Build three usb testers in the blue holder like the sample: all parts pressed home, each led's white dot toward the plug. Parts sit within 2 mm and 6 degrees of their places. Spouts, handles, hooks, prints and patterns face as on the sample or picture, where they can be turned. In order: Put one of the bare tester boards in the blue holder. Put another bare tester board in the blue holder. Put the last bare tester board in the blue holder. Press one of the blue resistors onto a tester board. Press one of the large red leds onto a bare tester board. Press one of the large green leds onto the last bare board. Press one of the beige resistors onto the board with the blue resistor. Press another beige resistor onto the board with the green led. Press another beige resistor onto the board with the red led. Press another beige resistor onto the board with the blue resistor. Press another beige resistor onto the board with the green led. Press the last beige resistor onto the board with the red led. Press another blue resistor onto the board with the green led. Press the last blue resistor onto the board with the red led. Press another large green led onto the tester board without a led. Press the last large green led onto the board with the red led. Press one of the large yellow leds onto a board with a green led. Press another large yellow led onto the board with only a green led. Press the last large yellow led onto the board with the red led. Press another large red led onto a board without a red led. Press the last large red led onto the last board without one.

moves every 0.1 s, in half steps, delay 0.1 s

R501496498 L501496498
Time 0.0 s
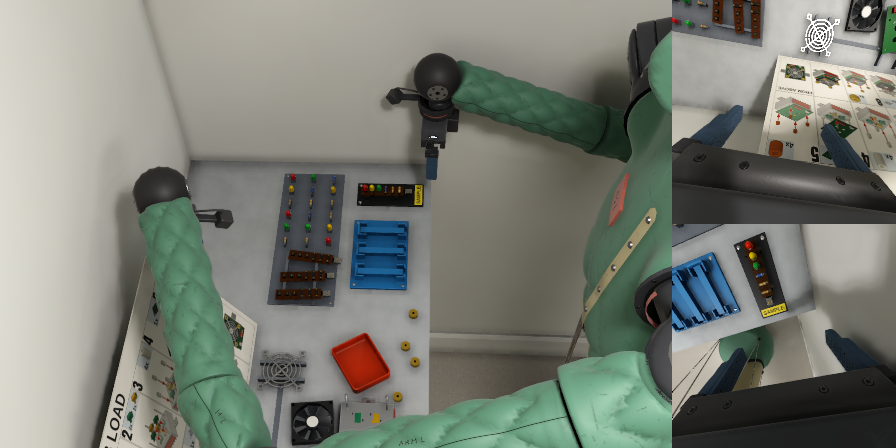C554 R526851544500600500515500599110e643840532 L413823459500600500485500401110e460772341

R502496491e492498508 L501496498
R501498481500498502500e496492516
R499500461501496504500e506482532
R497500437500494508500e508470549
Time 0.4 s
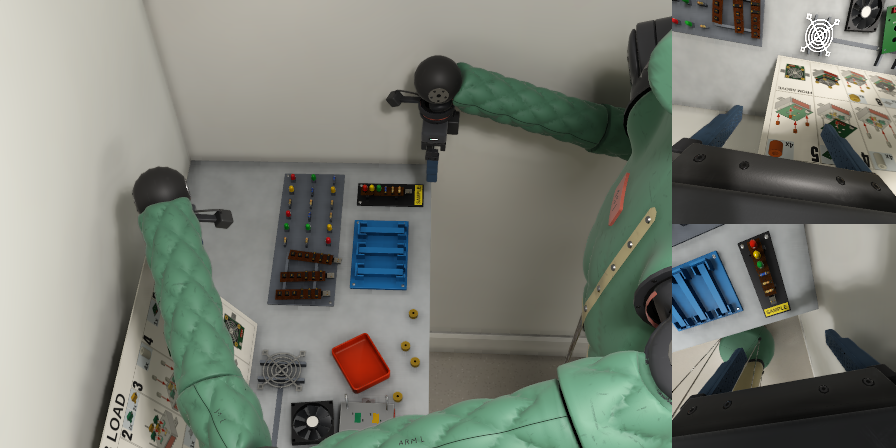C554 R525851541499600500514501599110e644839533 L413823459500600500485500401110e460772341

R502498500500500500500
R501504496498500500500
hold
L501498496
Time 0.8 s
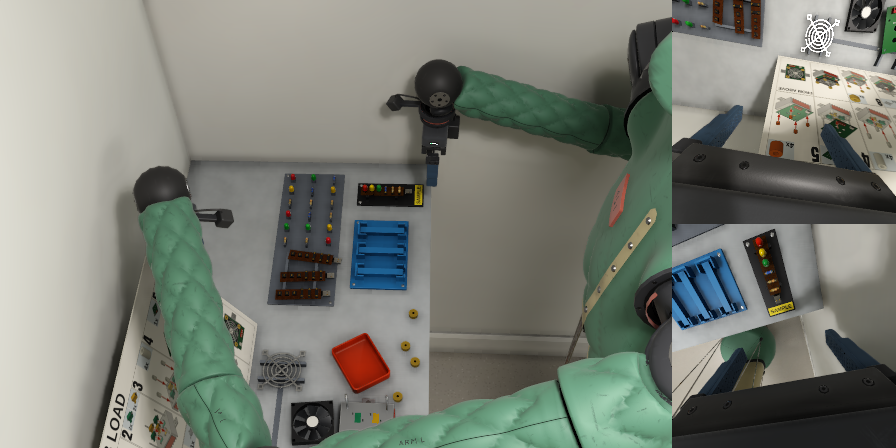C554 R525852541499600499514501599110e645839533 L413823459500600500485500401110e460772342

hold
B500501499
B502508491
B505522476
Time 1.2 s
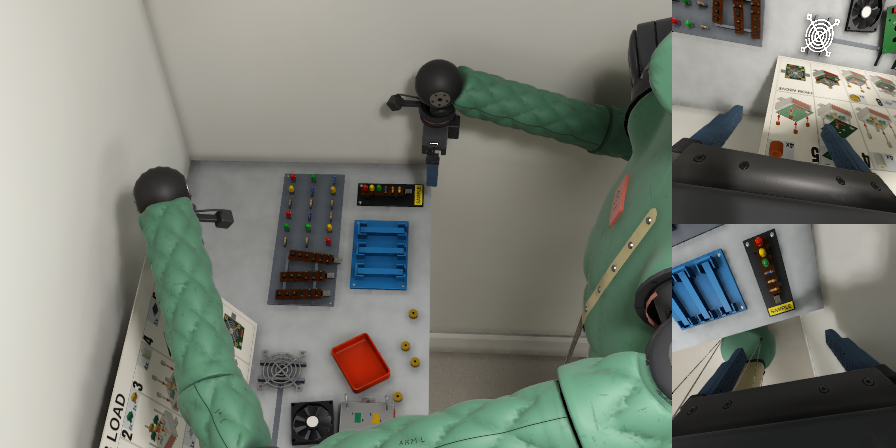C554 R526852541499600499514501599110e645839533 L413823459500600500485500401110e460772342

B509535460
B511543452
B511542454
B509535461
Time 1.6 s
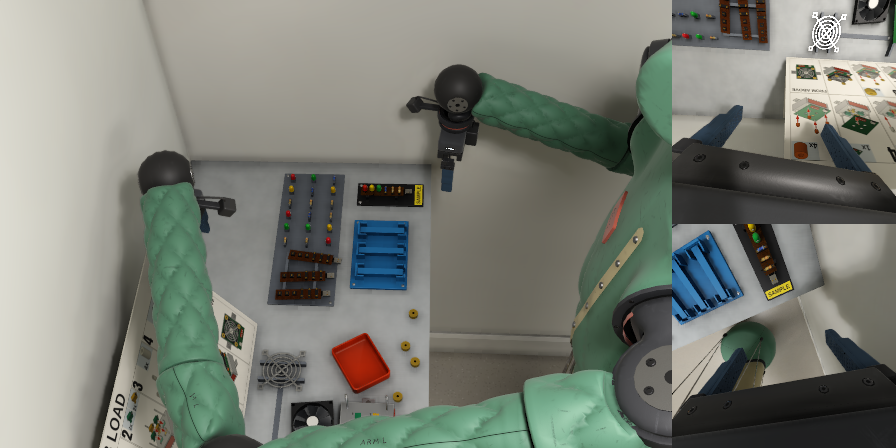C554 R535851535499600500526501597110e651839517 L414823468500600500473500404110e449772344

B504519478
B502507488
B503504483
B506508468
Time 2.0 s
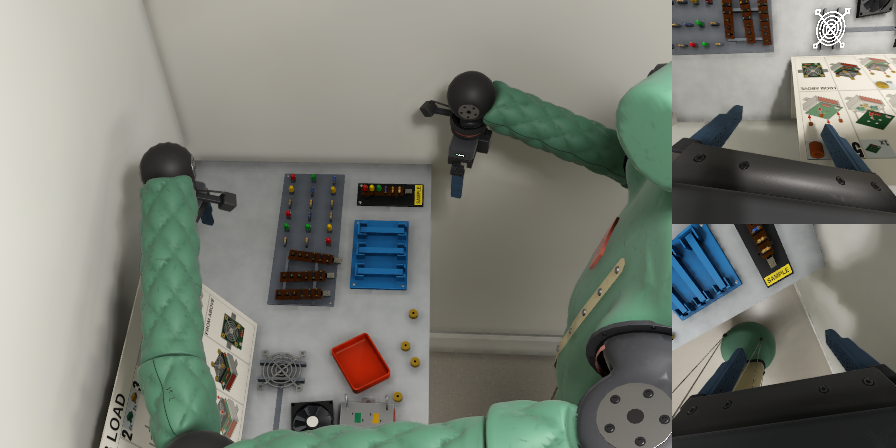C554 R542851534499600499533501594110e658839503 L416823476500600500466500406110e439772353

B509513454
B512516442
B514518434
B514519431
